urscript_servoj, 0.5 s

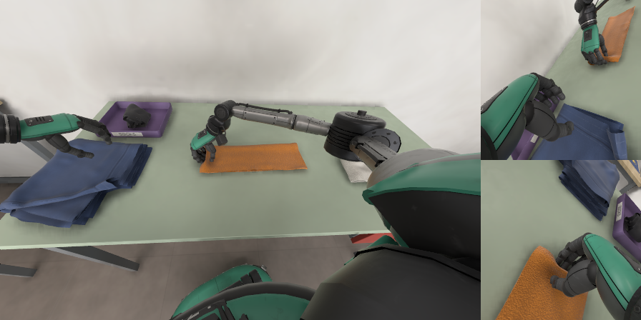R joints 72 42 -78 85 87 -58 -32, 536 -116 817, -5 -11 -99, 36 92 -12, 18, tips 15 29 124, 21 64 125, 4 59 125, -13 58 122, -28 58 109. L joints 69 51 -59 81 114 -58 -54, 588 173 948, 11 -29 -95, -37 88 -31, 42, tips 15 -18 124, 21 -75 125, 4 -76 125, -13 -75 122, -28 -78 109. Torso joints 244. Base. Head -26 43. Camera 127 -36 1292, 57 -32 -76, -43 -90 5
servoj([1.2572, 0.7299, -1.3532, 1.4875, 1.5246, -1.0055, -0.5509]) # right
rq_move(208) # right
set_thumb([0.015, 0.029, 0.124]) # right
set_index([0.021, 0.064, 0.125]) # right
set_middle([0.004, 0.059, 0.125]) # right
set_ring([-0.013, 0.058, 0.122]) # right
set_little([-0.028, 0.058, 0.109]) # right
servoj([1.2087, 0.8945, -1.0311, 1.4064, 1.9882, -1.0088, -0.9464]) # left
rq_move(143) # left
set_thumb([0.015, -0.018, 0.124]) # left
set_index([0.021, -0.075, 0.125]) # left
set_middle([0.004, -0.076, 0.125]) # left
set_ring([-0.013, -0.075, 0.122]) # left
set_little([-0.028, -0.078, 0.109]) # left
set_torso([0.244])
set_base([0.000, 0.000, 0.0000])
set_head([-0.4514, 0.7504])

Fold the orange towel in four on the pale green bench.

servoj([1.2839, 0.7062, -1.3810, 1.4678, 1.4911, -1.0680, -0.5161]) # right
rq_move(255) # right
set_thumb([0.015, 0.038, 0.125]) # right
set_index([0.021, 0.055, 0.126]) # right
set_middle([0.004, 0.050, 0.126]) # right
set_ring([-0.013, 0.047, 0.122]) # right
set_little([-0.028, 0.050, 0.109]) # right
servoj([1.2102, 0.8921, -1.0318, 1.4039, 1.9872, -1.0096, -0.9458]) # left
set_index([0.021, -0.075, 0.126]) # left
set_middle([0.004, -0.075, 0.125]) # left
set_ring([-0.012, -0.075, 0.122]) # left
